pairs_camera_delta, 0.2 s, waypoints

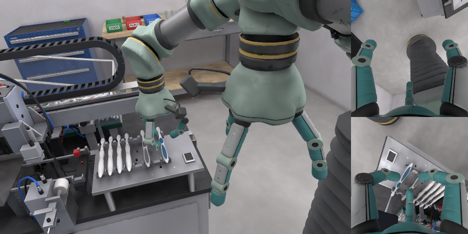R -34 59 626, 12 83 54, -97 22 -11, 42, tips 0 -29 132, 25 14 133, -25 15 132. L 114 64 347, 9 84 53, -22 -50 84, 142, tips 0 82 147, 71 -41 147, -71 -41 147. Camera 1369, -9 -84 -53

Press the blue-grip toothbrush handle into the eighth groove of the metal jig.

R: position x=+6 y=-6 z=-37 rotation rx=-0.2 ry=-0.8 rz=+1.5 grip=+3 thumb thumb_x=+0 thumb_y=-1 thumb_z=+0 index index_x=+2 index_y=+1 index_z=+0 middle middle_x=-2 middle_y=+1 middle_z=+0 | L: position x=+0 y=+0 z=-1
